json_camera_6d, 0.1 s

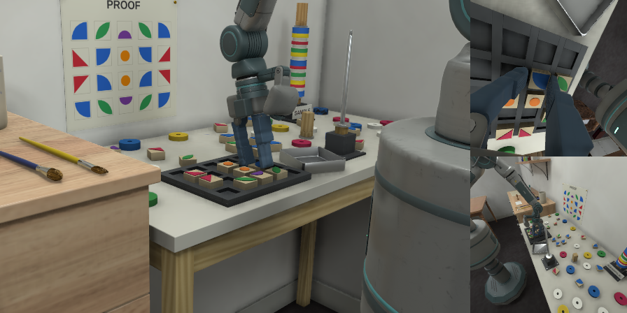R 61 11 1090, 17 98 7, 69 -7 -72, 38. Base. Camera 348, 4 -96 -28
{"arm": {"position": [0.061, 0.011, 1.090], "rotation": [0.704, -0.175, 0.689, 0.689, -0.067, -0.721], "gripper": 0.038}, "base": [0.000, 0.000, 0.000]}

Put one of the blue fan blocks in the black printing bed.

{"arm": {"position": [0.060, -0.014, 1.085], "rotation": [0.704, -0.174, 0.689, 0.689, -0.068, -0.721], "gripper": 0.043}, "base": [0.000, 0.000, 0.000]}
